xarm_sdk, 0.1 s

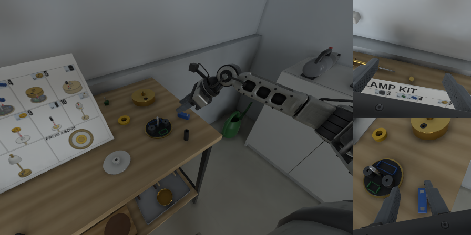R 528 -211 870, 42 55 -72, 79 -61 0, 42. L 608 298 1139, 74 19 -64, 25 -97 0, 110. Base. Head -21 44. Camera 117 -30 1234, 67 -26 -69, -37 -93 0
right.set_servo_cartesian([528.3, -211.5, 869.6, -179.9, -43.7, 52.3])
right.set_gripper_position(322)
left.set_servo_cartesian([607.9, 298.5, 1138.6, 179.9, -49.9, 14.4])
left.set_gripper_position(850)
base.move(0.0, 0.0, 0.0)
head.move(-21.4, 43.5)

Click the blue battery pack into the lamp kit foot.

right.set_servo_cartesian([531.8, -224.1, 853.2, -180.2, -44.8, 43.3])
left.set_servo_cartesian([607.9, 298.6, 1138.6, 179.9, -49.9, 14.4])
head.move(-21.3, 43.5)
